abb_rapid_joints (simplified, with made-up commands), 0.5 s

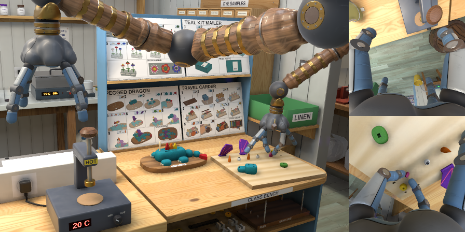R joints 89 89 -133 111 70 -50 59, 413 -570 909, 1 0 -100, 88 -48 1, 19, tips 0 -19 179, 146 0 158, 0 19 179, -146 0 157. L joints -24 75 70 98 -77 -111 21, 676 448 1257, 0 0 -100, 0 -100 0, 195, tips 0 110 179, 110 0 179, 0 -110 179, -110 0 179. Torso joints 524. Base. Camera -66 1056 1490, 51 -82 -26, -84 -54 4
T_ROB_R: MoveAbsJ [89.1,89.3,-133.5,111.3,69.9,-49.7,58.5], v10, fine, tool0;
T_ROB_R: g_MoveTo 18.6;
T_ROB_R: Set_thumb [0.0,-19.1,178.8];
T_ROB_R: Set_index [145.8,0.0,157.5];
T_ROB_R: Set_middle [0.4,19.1,179.3];
T_ROB_R: Set_ring [-145.9,0.2,157.5];
T_ROB_L: MoveAbsJ [-23.6,75.4,70.3,97.9,-77.2,-110.9,20.7], v10, fine, tool0;
T_ROB_L: g_MoveTo 195.4;
T_ROB_L: Set_thumb [0.0,109.8,178.8];
T_ROB_L: Set_index [109.7,0.0,178.8];
T_ROB_L: Set_middle [0.0,-109.8,178.8];
T_ROB_L: Set_ring [-109.8,0.0,178.8];
Set_torso [523.9];
Set_base [0.0,0.0,0.0];

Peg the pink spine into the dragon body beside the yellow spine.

T_ROB_R: MoveAbsJ [88.7,88.0,-134.1,110.0,69.1,-49.7,58.6], v30, fine, tool0;
T_ROB_R: g_MoveTo 0.0;
T_ROB_R: Set_thumb [0.0,-9.4,178.8];
T_ROB_R: Set_index [145.7,0.0,157.6];
T_ROB_R: Set_middle [0.4,7.7,179.2];
T_ROB_R: Set_ring [-145.9,0.2,157.4];
Set_base [0.0,0.1,0.0];
